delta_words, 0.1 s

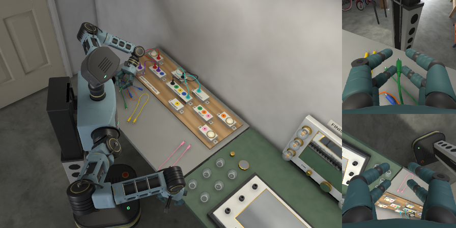R 88 1197 517, 3 99 13, -97 0 24, 31, tips 19 -24 131, 19 24 131, -19 24 131, -19 -24 131. L -187 1365 1255, -38 47 -80, -90 0 43, 22, tips 19 19 131, 19 -19 131, -19 -11 129, -19 11 129. Base. Camera 1500, 6 79 61, 100 -7 0

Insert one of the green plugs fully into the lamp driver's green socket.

R right 0 tipaway 0 open 1t500500500i500501500m500500500r500500500 L right 22 up 58 tipaway 3 ccw 6 tipright 1t500500500i500500500m500516493r500484492 B500500500
